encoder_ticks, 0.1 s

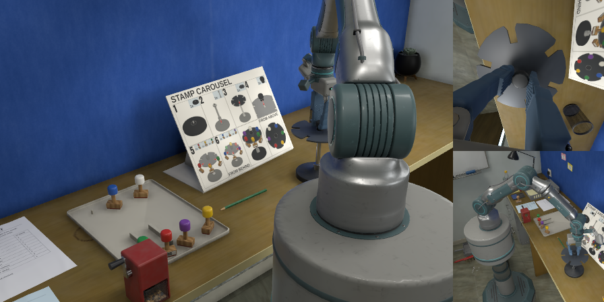R joints 39 52 83 1 46 65, 530 -401 172, 1 1 -100, 97 -26 0, 28. Torso joints 260. Base. Camera -465 636 755, 74 -52 -43, -58 -81 -1
2493,2635,2991,2062,2566,2789,28,260,0,0,2048

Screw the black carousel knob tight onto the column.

2497,2641,2979,2044,2579,3133,1,260,0,0,2048
